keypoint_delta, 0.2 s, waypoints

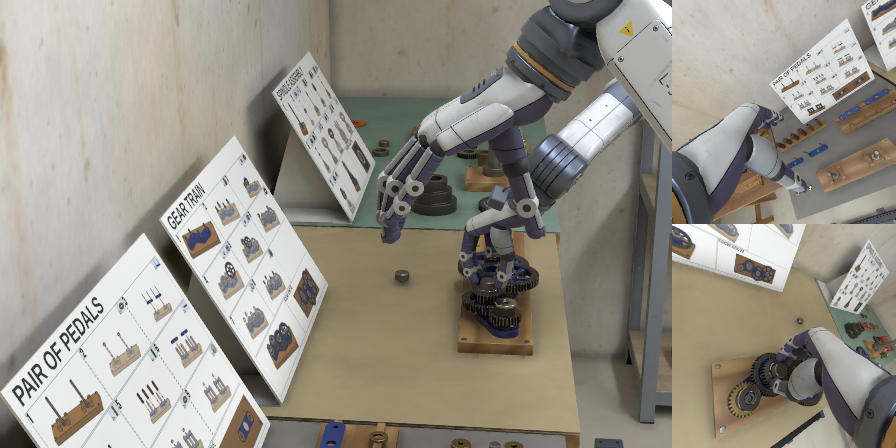R 219 644 1571, 1 100 0, -68 1 74, 28, tips 15 24 125, 24 67 125, 6 67 126, -10 42 56, -22 42 52. L 101 310 879, 0 100 0, 99 0 -13, 96, tips 15 12 123, 21 -106 124, 4 -106 125, -13 -107 122, -28 -104 102. Base. Camera 727, -1 33 94, 100 2 0

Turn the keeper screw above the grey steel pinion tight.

R503498501513500516479500482t500499500i500501500m500503500r500498505l500499503 L501500500 B500500500
